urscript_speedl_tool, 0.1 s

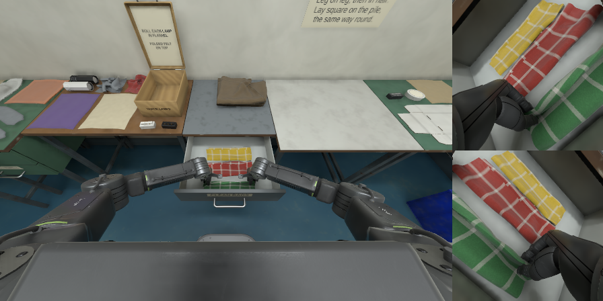R 122 730 294, 2 93 -37, -4 38 93, 0, tips 13 29 106, 19 42 106, 3 43 106, -10 39 103, -23 40 92. L -89 730 296, -3 93 -38, -5 -38 -92, 1, tips 12 -28 105, 16 -42 105, 3 -42 106, -11 -38 102, -23 -40 92. Base. Head 0 56. Camera 1388, 0 83 56, 100 0 0

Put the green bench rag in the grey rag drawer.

speedl(in_tool([0.000, 0.016, -0.009, 0.05, 0.00, 0.00]), a=5) # right
rq_move(254) # right
set_thumb([-0.004, -0.037, 0.018]) # right
set_index([0.006, 0.028, 0.017]) # right
set_middle([0.003, 0.017, 0.004]) # right
set_ring([-0.005, 0.026, 0.000]) # right
set_little([-0.006, 0.013, 0.001]) # right
speedl(in_tool([-0.004, -0.013, -0.013, -0.05, 0.00, 0.00]), a=5) # left
rq_move(255) # left
set_thumb([-0.006, 0.034, 0.009]) # left
set_index([0.005, -0.028, 0.008]) # left
set_middle([-0.002, -0.023, 0.001]) # left
set_ring([-0.002, -0.027, 0.000]) # left
set_little([-0.005, -0.020, 0.000]) # left
set_base([0.000, 0.000, 0.00])
set_head([0.00, 0.00])
